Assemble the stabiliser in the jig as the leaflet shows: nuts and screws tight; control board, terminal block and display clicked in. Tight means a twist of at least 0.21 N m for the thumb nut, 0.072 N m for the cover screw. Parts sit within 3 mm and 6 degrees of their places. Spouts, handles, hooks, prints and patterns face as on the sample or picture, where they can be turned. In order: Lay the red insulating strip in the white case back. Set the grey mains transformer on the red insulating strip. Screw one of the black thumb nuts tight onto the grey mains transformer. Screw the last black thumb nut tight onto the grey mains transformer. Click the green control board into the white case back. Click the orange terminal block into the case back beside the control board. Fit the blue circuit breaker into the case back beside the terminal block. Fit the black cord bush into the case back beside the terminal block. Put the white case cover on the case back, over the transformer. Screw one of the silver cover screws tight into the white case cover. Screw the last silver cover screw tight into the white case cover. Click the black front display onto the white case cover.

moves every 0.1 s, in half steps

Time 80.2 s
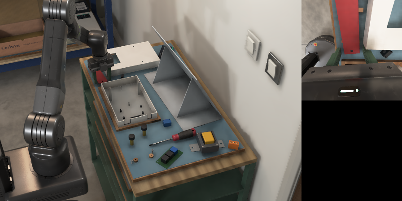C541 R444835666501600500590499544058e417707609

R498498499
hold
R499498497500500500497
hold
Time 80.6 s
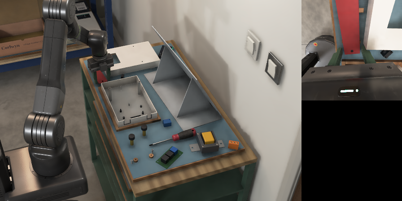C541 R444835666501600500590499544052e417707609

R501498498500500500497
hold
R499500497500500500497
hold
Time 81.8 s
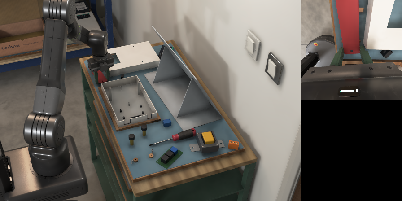C541 R444835666500600500590500544043e418707609

hold
hold
R501478498
R502454497
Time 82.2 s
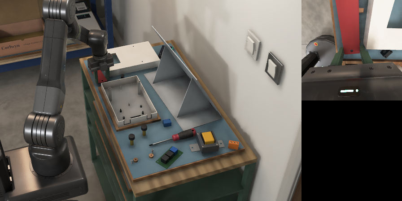C541 R444834666500600500590500544043e417706609

R506430492
R512416482500502500500
R531426458500504500500
R549448436500504500500
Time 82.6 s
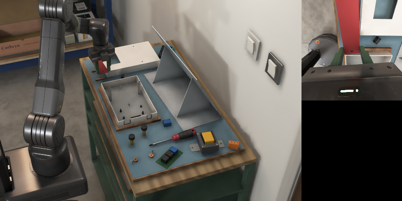C541 R447818661500600500591500542043e418698598

R558472423500504500500
R561492418500506500500
R564500418500506500500
R566500419500506500500
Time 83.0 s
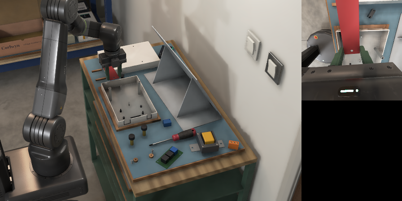C541 R461814644500600501592500539043e423692587

R565500416498506499500
R560504420498506499500
R548524438
R532544457500502500500
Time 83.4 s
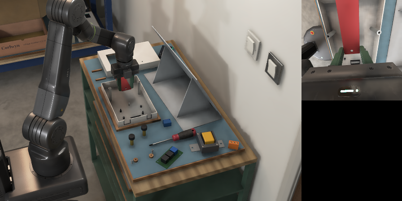C541 R474817627500600500594500535043e430691581

R516558477
R505558493
R498540499
R498520499
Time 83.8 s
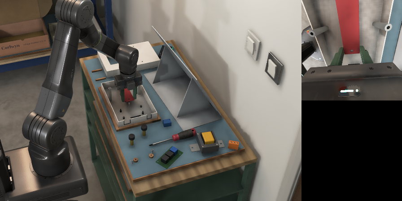C541 R476829625500600500594500535043e435696587

R498508499
R498504499
hold
hold
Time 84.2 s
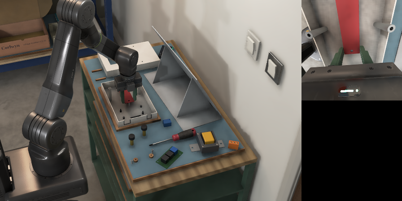C541 R476830625500600500594500535043e436696588

hold
R499504497501502498500
R499508497
R499510497
R501508498
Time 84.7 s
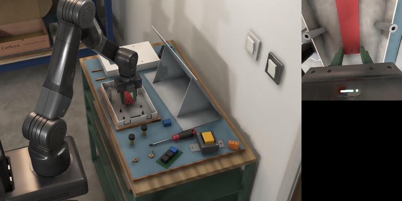C541 R476832625501600500594499534043e436697589

hold
R498500499
hold
hold
R499506497
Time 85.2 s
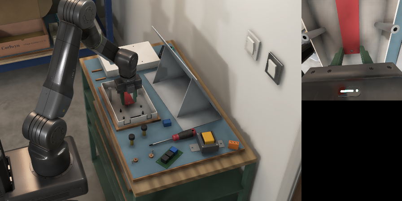C541 R476833625501600500594499534043e436698590

R499516497
R499518497
R499516497
hold
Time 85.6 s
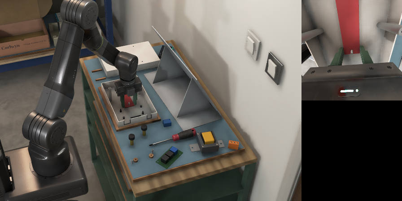C541 R476837625501600500594499534043e438700592

hold
hold
R498500499500500500509
hold
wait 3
